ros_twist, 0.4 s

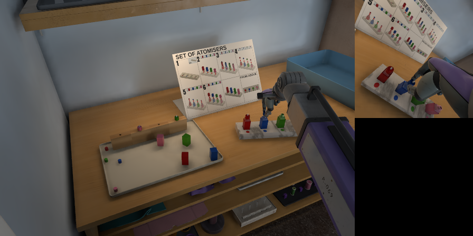R 570 -455 904, 3 -6 -100, 76 -64 7, 0, tips 16 36 122, 15 64 122, 7 33 70, -8 29 64, -17 31 57. Base. Camera 170 331 1466, 63 -52 -57, -66 -75 -5

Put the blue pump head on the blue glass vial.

twist: {linear: {x: -0.001, y: -0.003, z: -0.002}, angular: {x: 0.02, y: -0.01, z: 0.00}}
gripper: {position: 0.000}
thumb: {thumb_x: -0.003, thumb_y: -0.001, thumb_z: 0.000}
index: {index_x: 0.000, index_y: 0.000, index_z: 0.000}
middle: {middle_x: 0.000, middle_y: 0.000, middle_z: 0.000}
ring: {ring_x: 0.000, ring_y: 0.000, ring_z: 0.000}
little: {little_x: 0.000, little_y: 0.000, little_z: 0.000}
cmd_vel: {linear: {x: 0.000, y: 0.000}, angular: {z: 0.000}}
